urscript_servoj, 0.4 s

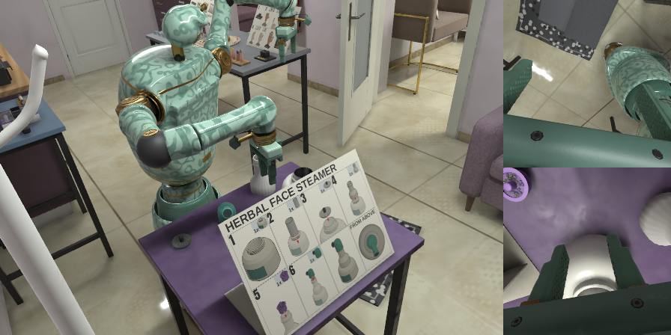R joints 113 44 -92 102 -120 112 -32, 530 -208 148, 1 0 -100, -80 60 -1, 42. L joints 37 134 -15 118 163 -100 41, 339 440 287, 0 0 -100, 0 -100 0, 110. Torso joints 209. Base. Camera 954 -1026 792, -42 72 -55, 89 44 -10
servoj([1.9702, 0.7667, -1.6122, 1.7798, -2.1008, 1.9609, -0.5550]) # right
rq_move(159) # right
servoj([0.6522, 2.3440, -0.2672, 2.0647, 2.8389, -1.7395, 0.7129]) # left
rq_move(0) # left
set_torso([0.209])
set_base([0.000, 0.000, 0.0000])

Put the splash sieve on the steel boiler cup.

servoj([1.9750, 1.0917, -1.6320, 2.0769, -2.1135, 1.9615, -0.5839]) # right
servoj([0.6520, 2.3444, -0.2668, 2.0652, 2.8376, -1.7392, 0.7134]) # left
set_base([0.000, 0.000, -0.0003])
